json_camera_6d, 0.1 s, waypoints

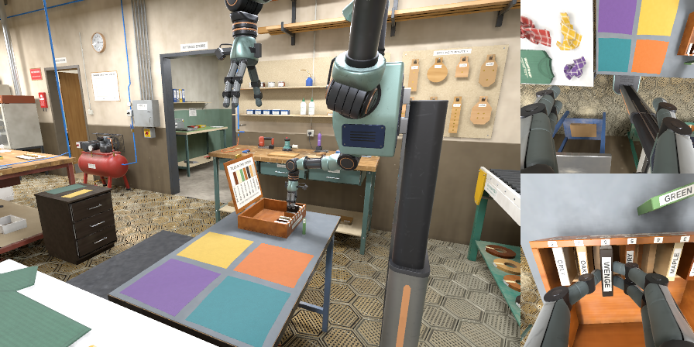R 181 180 1611, -1 97 23, -42 21 -89, 10, tips 0 -14 145, 12 14 146, -12 13 147. L -36 -184 728, 0 97 24, 44 -22 87, 126, tips 0 75 145, 12 -74 147, -12 -74 147. Base. Camera 1458, 0 -97 -24
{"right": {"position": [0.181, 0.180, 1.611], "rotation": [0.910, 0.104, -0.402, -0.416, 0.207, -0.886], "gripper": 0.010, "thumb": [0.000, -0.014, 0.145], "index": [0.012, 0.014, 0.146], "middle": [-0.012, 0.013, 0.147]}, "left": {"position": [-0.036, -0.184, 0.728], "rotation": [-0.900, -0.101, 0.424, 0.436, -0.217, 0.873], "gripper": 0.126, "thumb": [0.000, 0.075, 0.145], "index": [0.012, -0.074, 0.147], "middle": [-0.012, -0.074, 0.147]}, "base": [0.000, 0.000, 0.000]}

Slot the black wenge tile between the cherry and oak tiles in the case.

{"right": {"position": [0.181, 0.191, 1.613], "rotation": [0.910, 0.104, -0.402, -0.415, 0.207, -0.886], "gripper": 0.000, "thumb": [0.000, 0.002, 0.138], "index": [0.012, 0.002, 0.142], "middle": [-0.012, -0.001, 0.141]}, "left": {"position": [-0.036, -0.184, 0.728], "rotation": [-0.900, -0.101, 0.424, 0.436, -0.217, 0.873], "gripper": 0.126, "thumb": [0.000, 0.075, 0.145], "index": [0.012, -0.074, 0.147], "middle": [-0.012, -0.074, 0.147]}, "base": [0.000, 0.000, 0.000]}
